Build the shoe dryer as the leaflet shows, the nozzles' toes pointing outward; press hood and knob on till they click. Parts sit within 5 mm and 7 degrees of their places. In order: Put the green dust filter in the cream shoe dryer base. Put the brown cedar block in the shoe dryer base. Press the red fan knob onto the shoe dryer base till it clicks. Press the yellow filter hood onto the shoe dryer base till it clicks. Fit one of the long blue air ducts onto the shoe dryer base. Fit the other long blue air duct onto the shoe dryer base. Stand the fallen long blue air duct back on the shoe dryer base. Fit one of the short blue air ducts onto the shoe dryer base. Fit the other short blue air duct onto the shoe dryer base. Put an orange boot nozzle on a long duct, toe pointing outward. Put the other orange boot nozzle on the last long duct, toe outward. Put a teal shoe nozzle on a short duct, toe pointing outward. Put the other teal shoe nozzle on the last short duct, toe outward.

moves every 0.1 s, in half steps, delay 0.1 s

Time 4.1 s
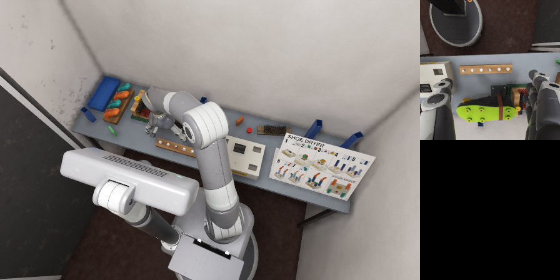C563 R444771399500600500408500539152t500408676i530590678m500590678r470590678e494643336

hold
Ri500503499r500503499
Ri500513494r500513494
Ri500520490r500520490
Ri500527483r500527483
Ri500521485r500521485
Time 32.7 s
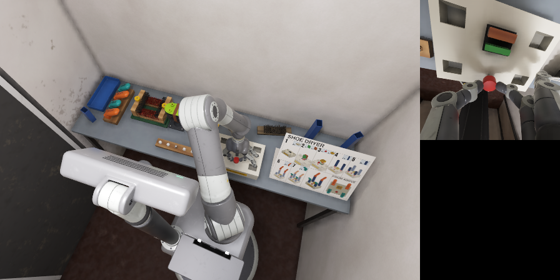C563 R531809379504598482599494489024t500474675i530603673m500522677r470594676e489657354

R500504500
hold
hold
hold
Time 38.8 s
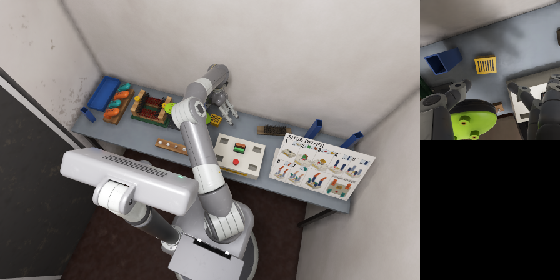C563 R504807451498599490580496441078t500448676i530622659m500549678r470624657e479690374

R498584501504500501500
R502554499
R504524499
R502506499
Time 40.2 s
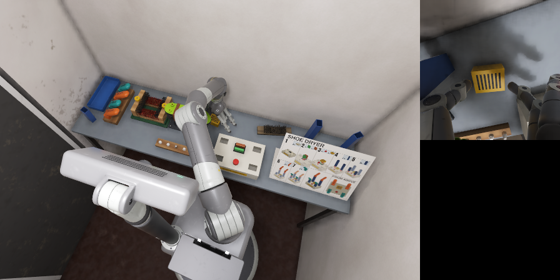C563 R504828452497600491580497440078t500448676i530622659m500549678r470624657e479706380

hold
hold
hold
Rt500504500i500503497m500496500
Rt500507501m500494500
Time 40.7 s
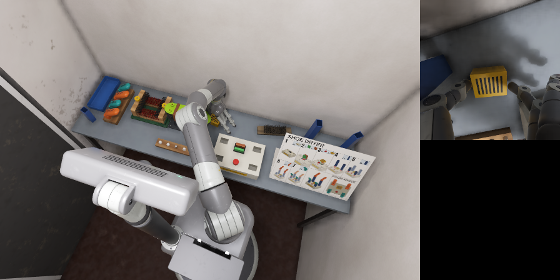C563 R503831452497600491580497440078t500448676i530622659m500549678r470624657e480708380

Rt500508500i500501499m500488499r500498502
Rt500503500i500503497m500497500r500501500
Rt500505499i500503497m500493499
Rt500517497i500501499m500475494r500496503
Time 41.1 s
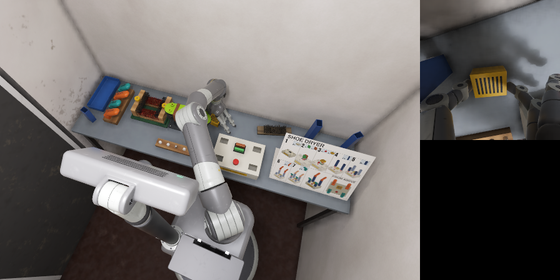C563 R503831452497600491580497440068t500453676i530621660m500544678r470624658e480708380

Rt500528493i500497502m500458487r500493506
Rt500532492i500494505m500454484r500492507
R502496499t500533491i500493505m500453483r500494505
R502472499i500495503r500495504
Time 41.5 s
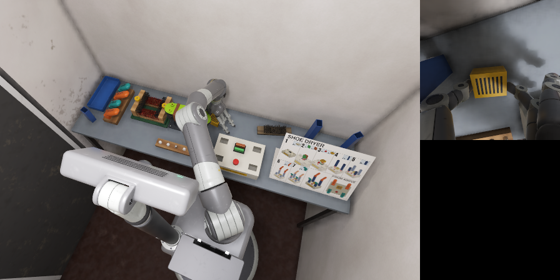C563 R503831452497600491580497440064t500455675i530615665m500542678r470615665e480708380

R500442500t500531492i500496503m500454484r500495503
R500410500i500493504m500455485r500496502
R500386500t500530492r500497502
R502374499i500497502m500456485r500494504
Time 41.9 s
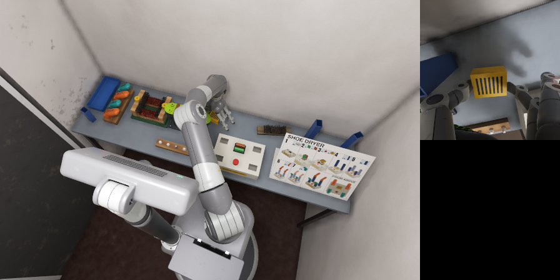C563 R503819453497600492580497440064t500455675i530609670m500542678r470608670e479700378

R503374497t500530493i500496502r500493504
R511386484497498499500r500497502e496440470
R522402465496496499500i500497501m500456486r500499500
R542434436494494500500t500529493i500497501r500499500
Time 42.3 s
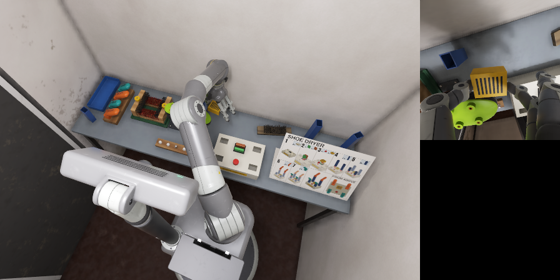C563 R504793451498600492581497441064t500455675i530602674m500542678r470603673e478684371

R559466411493492498500i500496502r500499500
R567486396493490498500i500495502m500457486r500497501
R566492394493488498500i500496502r500496502
R568496393493488498500i500497501r500495502
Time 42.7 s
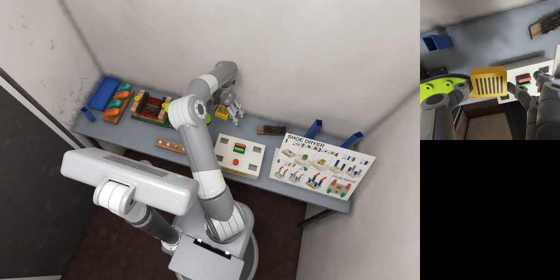C563 R516783433499599489584495446064t500455675i530597675m500542678r470601674e480669361

R568498393493490498500
R567506396493490498500r500496501
R559520405493490498500
R543554433495494497500
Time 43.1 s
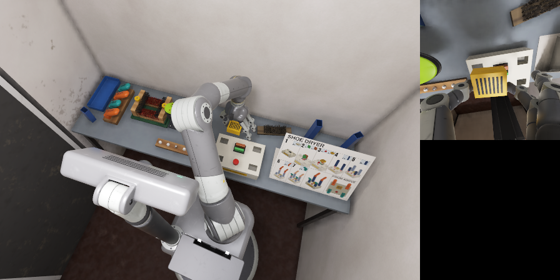C563 R530783410500599485588493453064t500455675i530594676m500542678r470595676e485658353

R527586461497496497500
R511596484
R504586494
R501564497
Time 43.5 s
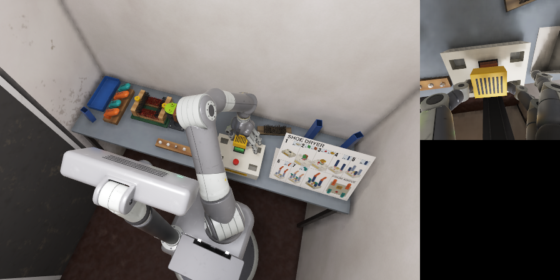C563 R536799400502598483590490457064t500455675i530594676m500542678r470594676e487662359

R500546500
R498524501
hold
hold
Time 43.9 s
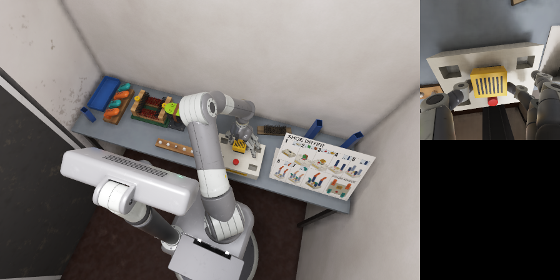C563 R537810400502598482590490457064t500455675i530594676m500542678r470594676e488669364

hold
hold
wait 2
R500502500500498500500
R500506500
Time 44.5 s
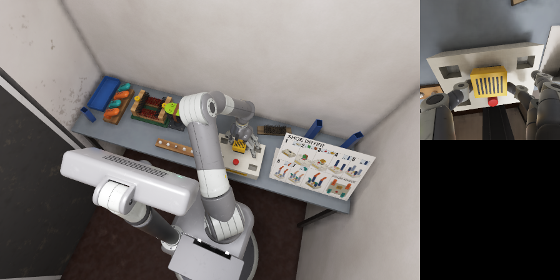C563 R536810400502598483590490457064t500455675i530594676m500542678r470594676e488668364

R502506499497498499500
R502504499
R500504500
R500504500
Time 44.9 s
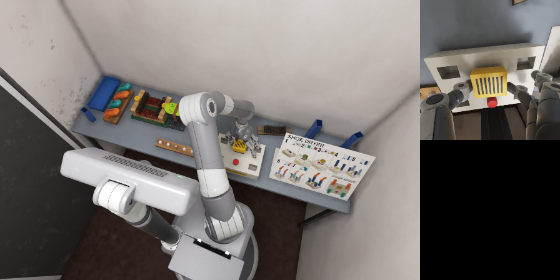C563 R537811400503598482590489458064t500455675i530594676m500542678r470594676e488670365

hold
R501502497
R501502496
R503502495503500501500
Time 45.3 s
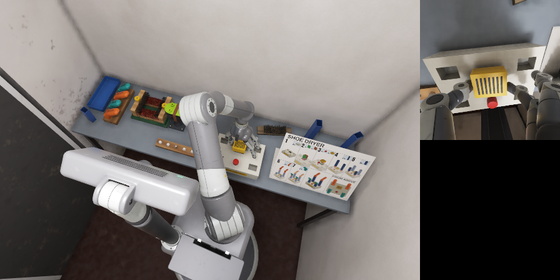C563 R537811399503598482590489458064t500455675i530594676m500542678r470594676e488670365

R503504497505500503500
R501506496509500503500
R501506497512500504500
R501504497510500505500
